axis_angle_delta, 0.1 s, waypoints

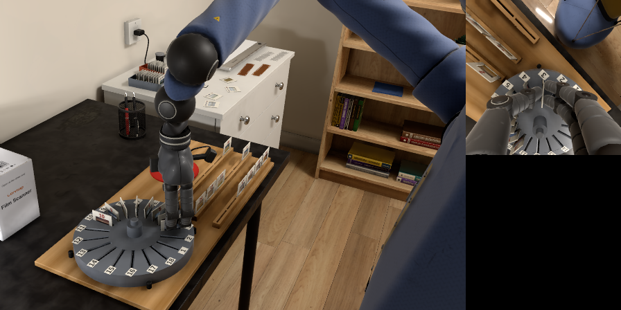R 582 118 72, -2 1 -100, -77 63 2, 0, tips 0 -13 176, 15 10 178, -15 10 178. Camera 64 755 700, 45 -74 -50, -83 -55 7

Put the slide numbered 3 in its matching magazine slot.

position: 0.0 0.0 0.0; rotation: 0.65 -0.75 -0.12 0.3; gripper: 0.8; thumb: 0.0 -0.4 0.0; index: 0.0 0.4 0.0; middle: 0.0 0.4 0.0
